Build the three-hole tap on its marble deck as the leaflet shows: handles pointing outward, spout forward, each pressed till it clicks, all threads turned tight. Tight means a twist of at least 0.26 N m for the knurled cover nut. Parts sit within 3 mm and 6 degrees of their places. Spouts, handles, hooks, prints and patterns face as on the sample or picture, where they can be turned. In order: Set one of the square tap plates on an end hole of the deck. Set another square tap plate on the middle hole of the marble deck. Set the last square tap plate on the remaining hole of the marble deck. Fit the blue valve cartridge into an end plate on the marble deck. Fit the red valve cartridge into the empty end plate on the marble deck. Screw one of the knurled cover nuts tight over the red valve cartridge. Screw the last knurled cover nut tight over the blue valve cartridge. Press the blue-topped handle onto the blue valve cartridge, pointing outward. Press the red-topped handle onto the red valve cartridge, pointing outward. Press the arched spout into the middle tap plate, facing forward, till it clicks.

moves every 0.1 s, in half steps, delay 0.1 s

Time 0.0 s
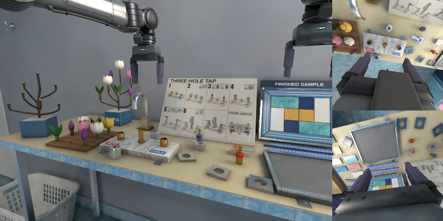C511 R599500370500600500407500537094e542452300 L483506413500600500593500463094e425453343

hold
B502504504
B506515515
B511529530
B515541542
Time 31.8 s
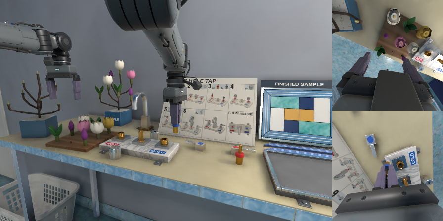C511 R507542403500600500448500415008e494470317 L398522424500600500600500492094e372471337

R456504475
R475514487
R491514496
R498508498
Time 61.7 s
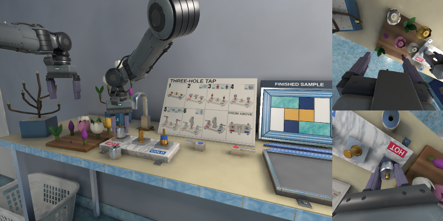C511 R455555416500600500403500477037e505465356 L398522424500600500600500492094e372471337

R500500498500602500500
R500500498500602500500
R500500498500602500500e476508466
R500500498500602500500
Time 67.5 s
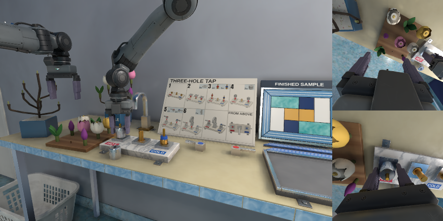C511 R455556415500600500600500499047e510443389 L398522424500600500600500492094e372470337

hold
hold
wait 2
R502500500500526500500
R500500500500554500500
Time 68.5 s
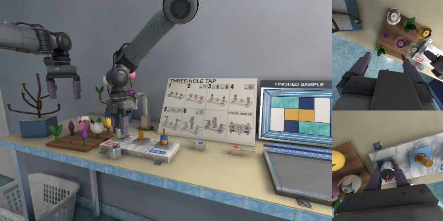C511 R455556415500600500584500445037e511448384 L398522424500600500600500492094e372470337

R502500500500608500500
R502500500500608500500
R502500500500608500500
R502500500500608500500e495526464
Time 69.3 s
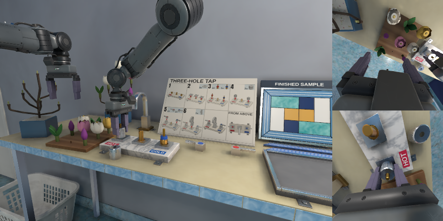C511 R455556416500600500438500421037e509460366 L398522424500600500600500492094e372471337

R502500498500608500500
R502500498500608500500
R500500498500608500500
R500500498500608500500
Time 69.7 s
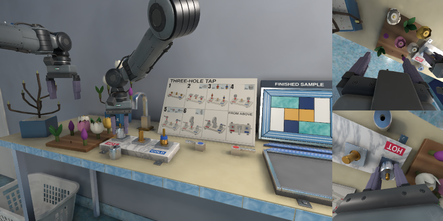C511 R455556416500600500400500492037e505466355 L398522424500600500600500492094e372471337

R500500498500608500500e475512458
R500500498500608500500
R500500498500608502500
R500500498500608502500
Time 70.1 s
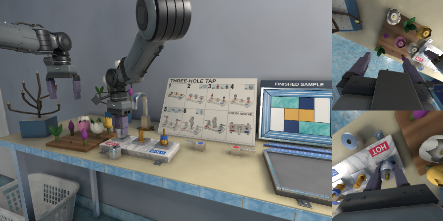C511 R455556416500600500427500568037e499469345 L398522424500600500600500492094e372470337

R500500498500608500500
R500500498500610500500
R500500498500610500500e470502482
R500500500500606500500
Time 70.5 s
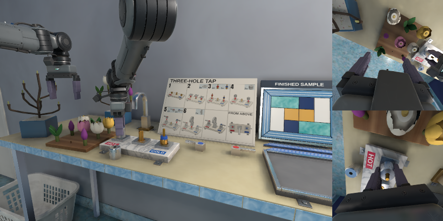C511 R455556416500600500501500600037e492470339 L398522424500600500600500492094e372470337

R500500500500588500500
R500500500500570500500
R500500500500552500500
R500500500500538500500
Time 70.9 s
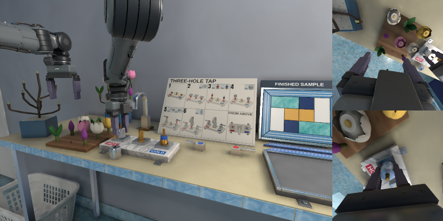C511 R455556415500600500564500577037e485470337 L398522424500600500600500492094e372471337

R500500500500526500500
R500500500500520500500
hold
hold
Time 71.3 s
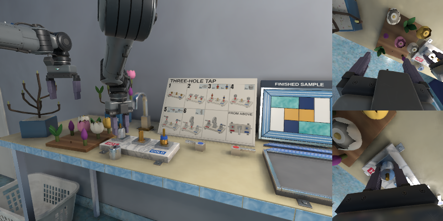C511 R455556415500600500577500564037e483469336 L398522424500600500600500492094e372471337

R500500500500506500513
hold
hold
hold
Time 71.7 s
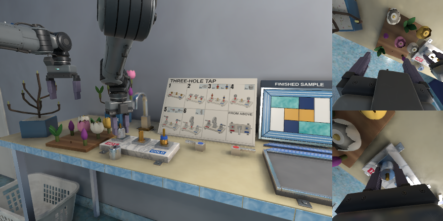C511 R455556415500600500578500563044e483469336 L398522424500600500600500492094e372471337

hold
hold
hold
hold
R500482500
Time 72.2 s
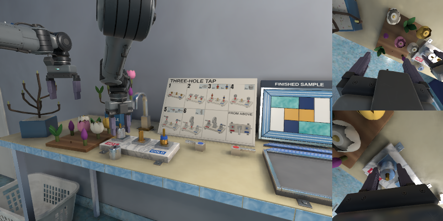C511 R455556415500600500579500561050e483469336 L398522424500600500600500492094e372471337

R500462500500496500500
R501448496500472500500
R500444490500444500506
R501456477500424500500
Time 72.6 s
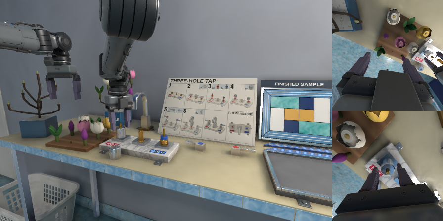C511 R455549415500600500573500568050e486470334 L398522424500600500600500492094e372471337

R503474467500412500500
R503492458500406500500
R505504456498404500500
R503514448498404500500e534498468
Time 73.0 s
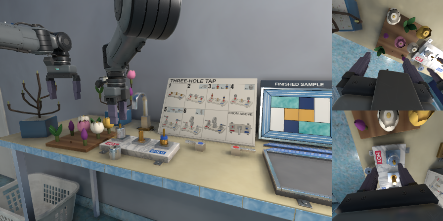C511 R455542408500600500518499598056e494471328 L398522424500600500600500492094e372471337

R504518440500404502500e540496469
R506520441500404502500
R505520448498406500500
R503524456498416500500
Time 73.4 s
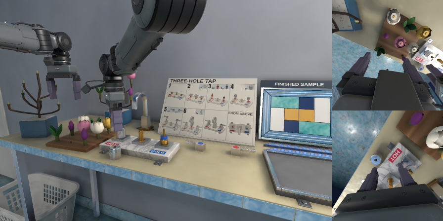C511 R457546396500600500447500585056e503470322 L398522424500600500600500492094e372470337

R502528463500430500500
R502530471500448500500
R503528483500468500500
R499520494500484502500
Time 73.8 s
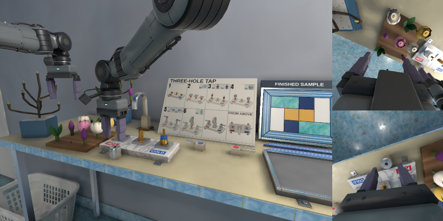C511 R457552388500600500410500544056e511469323 L398522424500600500600500492094e372470337

R500510498498492500500
R500504500
R500500502500500500500
R500500500
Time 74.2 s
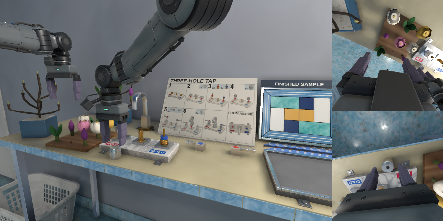C511 R457554387500600500407500536056e512469325 L398522424500600500600500492094e372470337

hold
R500502500
R500512502
R502524502
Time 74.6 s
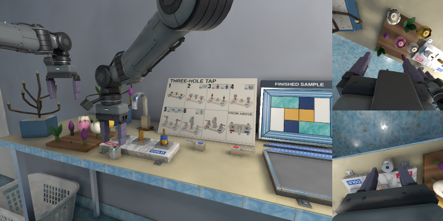C511 R457555387500600500407500537056e512469325 L398522424500600500600500492094e372470337

R502534502
R500538502
R498532502
R500522500
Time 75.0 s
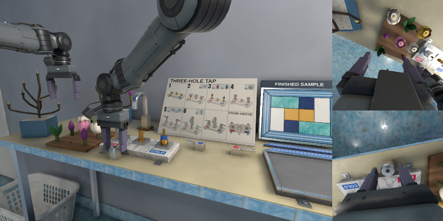C511 R457561387500600500407500537056e512469328 L398522424500600500600500492094e372470337

R500510498
hold
R500500500
R500500500500500500470
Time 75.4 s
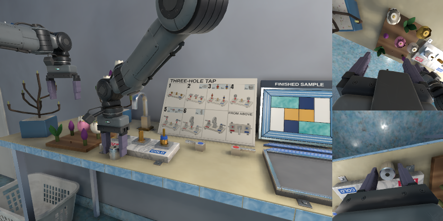C511 R457564387500600500407500537056e512469329 L398522424500600500600500492094e372470337

hold
hold
hold
hold
hold
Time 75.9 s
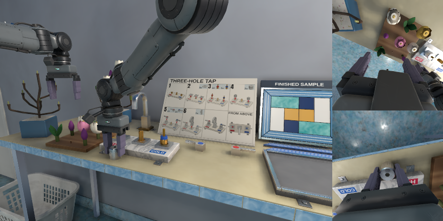C511 R457564387500600500407500537037e512469329 L398522424500600500600500492094e372470337

hold
hold
R500486500500492500500
R502472502500478500500
R513458503500448500500e526494509
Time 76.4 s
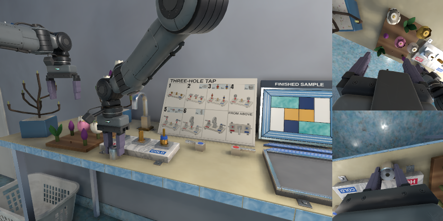C511 R457563387500600500406500534037e512469329 L398522424500600500600500492094e372470337

R524450507500420500500e537492519
R535452511500412500500e535490521
R537460511498414500500e532488524
R533470509498410500500
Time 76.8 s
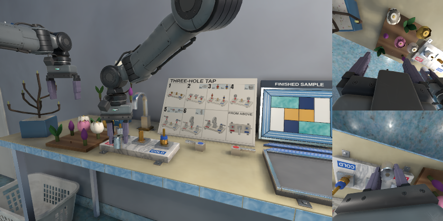C511 R462554388500600501401500483037e519467332 L398522424500600500600500492094e372471337

R526480509500404500500
R524484507500402500500
R524484505500402500500
R528484506500402500500
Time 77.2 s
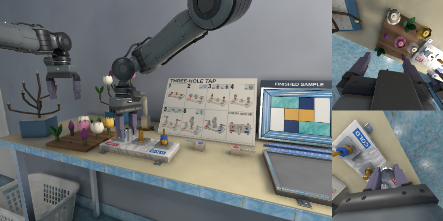C511 R468548390500600500437500423037e528463341 L398522424500600500600500492094e372470337

R532484507500402500500
R535482511500402500500
R537480511500402500500
R539480510500402498500
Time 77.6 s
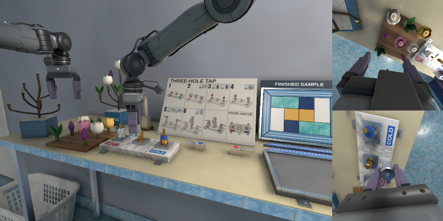C511 R475545392499600500507500400037e537456351 L398522424500600500600500492094e372470337

R541482510500402498500
R537482511500402500500
R535484509500402500500
R530488508500402500500
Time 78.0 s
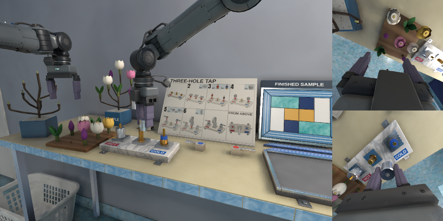C511 R484541394500600500573500432037e545447357 L398522424500600500600500492094e372470337

R526490507498402500500
R524490507500400500500
R524492507500404500500
R535492509500416500500
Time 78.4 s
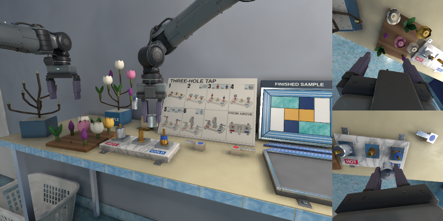C511 R490538396500600500600500501037e550440362 L398522424500600500600500492094e372470337

R541494512500432500500
R537504509500448500500
R522514506500460500500
R509514502500474500500
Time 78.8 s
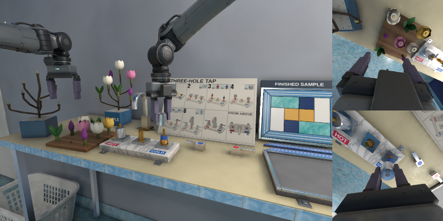C511 R498538398500600500586500551037e555435363 L398522424500600500600500492094e372470337

R502508502500488500500
R500502500500496500500
hold
hold
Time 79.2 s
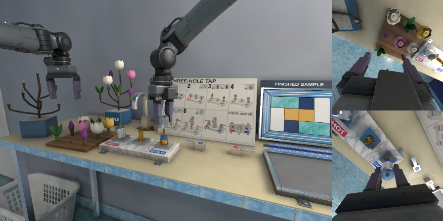C511 R499540398500600500578500562037e555434363 L398522424500600500600500492094e372470337

hold
R502514502
R502528502
R500536500
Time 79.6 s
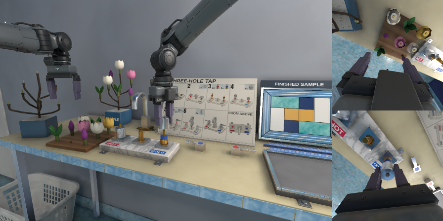C511 R499542398500600500579500562037e555435363 L398522424500600500600500492094e372470337

R500536500
R500530500
R500524500
R500522500
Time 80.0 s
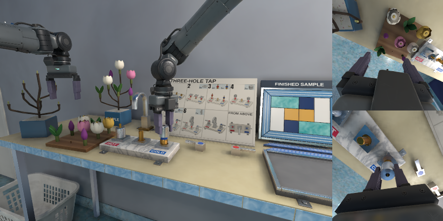C511 R499549398500600500579500562037e552438363 L398522424500600500600500492094e372470337

R500522500
R500520500
R500516500
R500510500
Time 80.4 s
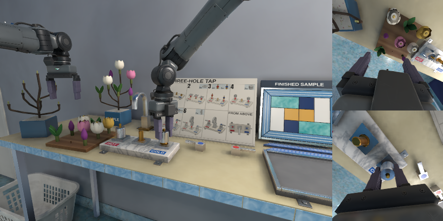C511 R499554398500600500578500562037e550440364 L398522424500600500600500492094e372470337

hold
hold
R500502500500524500500
R500502500500552500500
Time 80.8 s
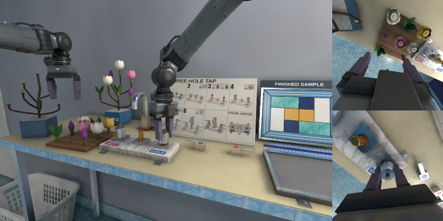C511 R499555398500600500580500560037e549440364 L398522424500600500600500492094e372470337

R498502500500578500500
R498502500500596500500
R498502500500604500500
R498502500500606500500
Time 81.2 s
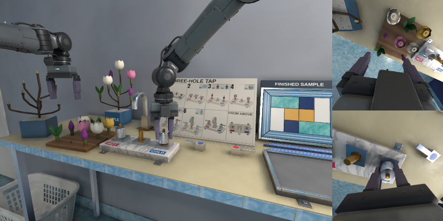C511 R499555398500600500600500503037e549443359 L398522424500600500600500492094e372470337

R498502500500606500500
R500502500500608500500
R500502500500608500500
R500502500500606500500
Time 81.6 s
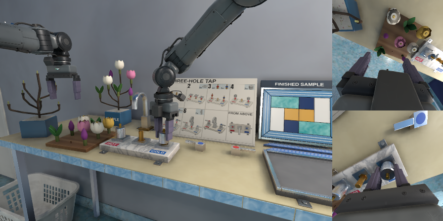C511 R499555398500600500571500430037e547448352 L398522424500600500600500492094e372470337

R500502500500606500500
R500502500500608500500
R500502500500608500500
R500502500500606500500
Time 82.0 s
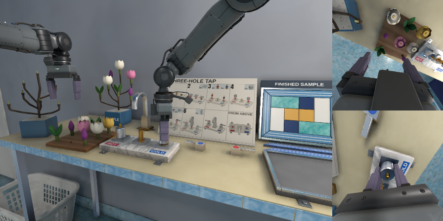C511 R499555398500600500499500400037e544453345 L398522424500600500600500492094e372470337

R500502500500606500500
R498502500500608500500
R498502500500608500500
R498502500500606500500
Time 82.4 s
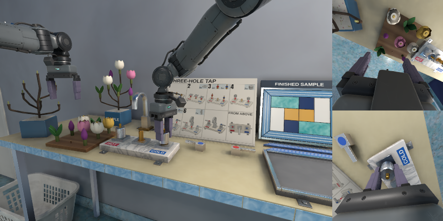C511 R499555398500600500428500431037e538458337 L398522424500600500600500492094e372470337

R498502500500606500500
R498502500500608500500
R498502500500608500500
R498502500500606500500
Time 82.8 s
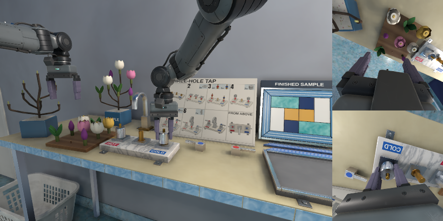C511 R499555398500600500400500504037e528464327 L398522424500600500600500492094e372470337

R498502500500606500500
R498502500500606500500
R498502500500608502500
R498502500500608502500
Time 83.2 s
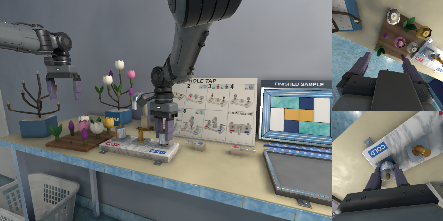C511 R499555398500600500433500574037e514468319 L398522424500600500600500492094e372470337

R498502500500606502500
R498502500500606502500e454504485
R498502500500608500500
R498502500500608500500
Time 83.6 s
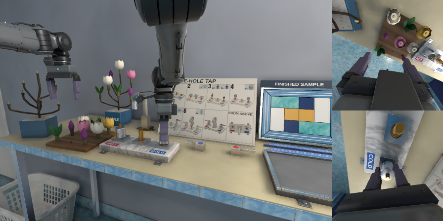C511 R499555398500600500507500600037e503469314 L398522424500600500600500492094e372470337

R498502500500606502500
R498502500500606502500
R498502500500606500500
R498502500500604500500e461500508
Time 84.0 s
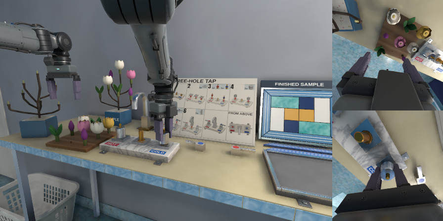C511 R499555398500600500577500564037e493469313 L398522424500600500600500492094e372470337

R498502500500584500500
R498504500500560500510
R498504500500534500500
hold
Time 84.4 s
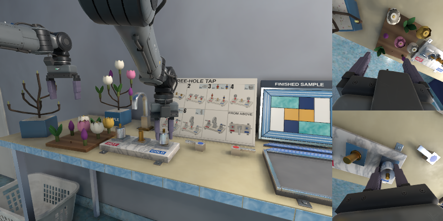C511 R499555398500600500599500514036e486469315 L398522424500600500600500492094e372471337

hold
hold
R500500502
hold
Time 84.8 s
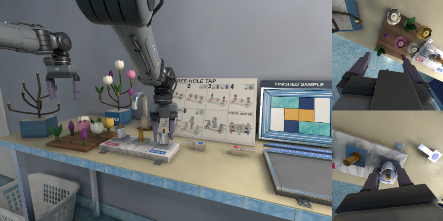C511 R498556398500600500599500512046e485469315 L398522424500600500600500492094e372471337

hold
hold
R500500500500478500500
R500500500500450500500
R502500500500424500500
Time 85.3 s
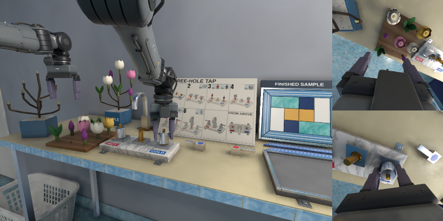C511 R499555398500600500598500518046e486469315 L398522424500600500600500492094e372471337

R500500500500406502500e540500487
R500500500500398502500
R502500500500396500500
R500500500500398502500
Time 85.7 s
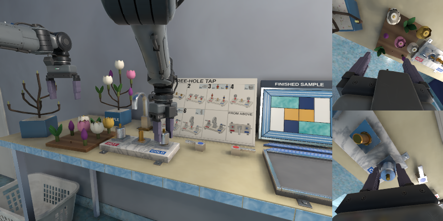C511 R499555398500600500565500576047e494469313 L398522424500600500600500492094e372471337

R498500500500398502500
R500500500500398500500
R500500502500398500500e550496514
R500500500500398502500
